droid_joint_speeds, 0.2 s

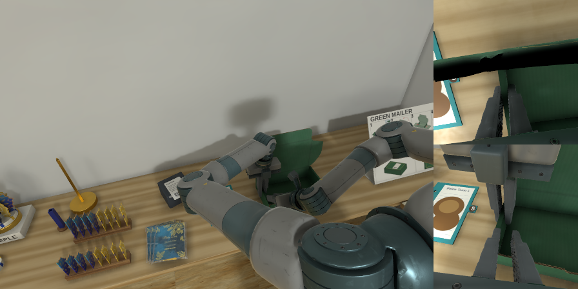R joints 68 6 -111 108 13 -85 114, 567 108 856, 72 18 -67, 12 -98 -14, 19. L joints 64 26 -81 85 67 -85 58, 632 128 823, 0 0 -100, -1 -100 0, 10. Torso joints 783. Base. Camera -53 408 1645, 79 -12 -60, -22 -97 -8

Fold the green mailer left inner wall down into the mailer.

[0.15, 0.01, 0.10, 0.19, 0.16, -0.15, -0.02, 0.86, 0.00, 0.01, 0.00, 0.03, 0.00, -0.01, 0.02, 0.92, -0.001, 0.000, 0.000, 0.00]
